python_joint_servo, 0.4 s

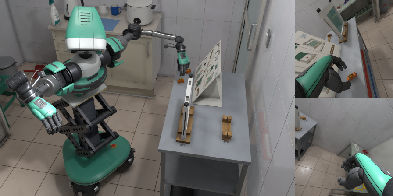R joints 132 56 -58 44 -104 107 155, 529 -521 1215, 1 0 -100, 97 25 0, 30, tips 15 25 125, 21 69 125, 4 69 126, -13 70 121, -27 72 109. L joints 99 112 -88 93 122 -67 -59, 372 566 868, -2 0 -100, -83 55 2, 41, tips 15 -19 125, 24 -75 126, 6 -75 125, -10 -40 66, -22 -39 60. Torso joints 163. Base. Camera 1409 -936 2049, -53 59 -61, 75 66 -1
right.servo_j([2.303, 0.975, -1.006, 0.774, -1.808, 1.860, 2.707])
right.gripper.move(0.030)
right.move_thumb(0.015, 0.025, 0.125)
right.move_index(0.021, 0.069, 0.125)
right.move_middle(0.004, 0.069, 0.126)
right.move_ring(-0.013, 0.070, 0.121)
right.move_little(-0.027, 0.072, 0.109)
left.servo_j([1.720, 1.948, -1.538, 1.624, 2.132, -1.171, -1.031])
left.gripper.move(0.041)
left.move_thumb(0.015, -0.019, 0.125)
left.move_index(0.024, -0.075, 0.126)
left.move_middle(0.006, -0.075, 0.125)
left.move_ring(-0.010, -0.040, 0.066)
left.move_little(-0.022, -0.039, 0.060)
torso.move(0.163)
base.move(0.000, 0.000, 0.000)

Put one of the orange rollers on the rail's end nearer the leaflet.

right.move_index(0.021, 0.069, 0.126)
right.move_ring(-0.013, 0.069, 0.121)
left.servo_j([1.706, 1.929, -1.641, 1.608, 2.172, -1.061, -1.109])
left.gripper.move(0.025)
left.move_thumb(0.015, -0.027, 0.125)
left.move_index(0.024, -0.065, 0.126)
left.move_middle(0.006, -0.067, 0.125)
left.move_little(-0.021, -0.039, 0.059)
